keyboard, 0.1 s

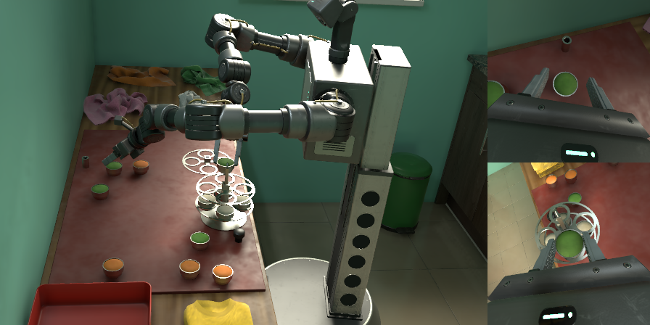R 15 903 1565, -8 71 -70, -99 -1 11, 51. L -352 1007 1723, -64 70 31, 44 0 90, 73. Base. Camera 1083, 4 50 86, 100 -8 0

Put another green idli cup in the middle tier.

R> x8 L> f8
